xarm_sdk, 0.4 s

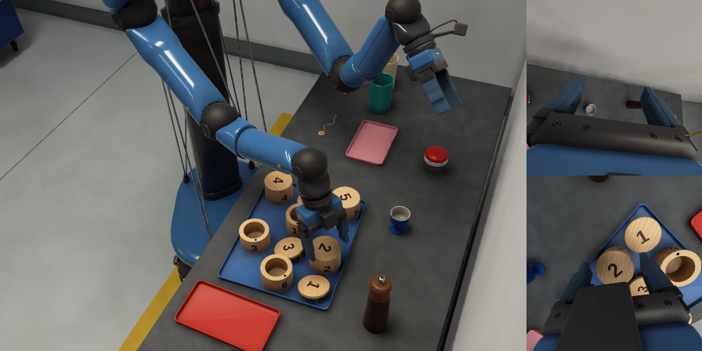R 751 -57 91, 28 3 -96, 3 -100 -3, 83. L 737 255 360, 75 4 -66, 44 -77 45, 94. Camera 1418 -508 1146, -64 29 -71, 47 88 -6
right.set_servo_cartesian([751.3, -56.8, 90.8, -178.5, -16.0, 1.6])
right.set_gripper_position(748)
left.set_servo_cartesian([737.0, 255.1, 360.2, 145.4, -36.8, 52.1])
left.set_gripper_position(850)

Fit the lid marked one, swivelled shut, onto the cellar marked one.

right.set_servo_cartesian([772.5, -97.4, 91.4, -178.1, -27.2, -8.0])
left.set_servo_cartesian([736.7, 254.5, 360.8, 145.4, -36.9, 52.1])
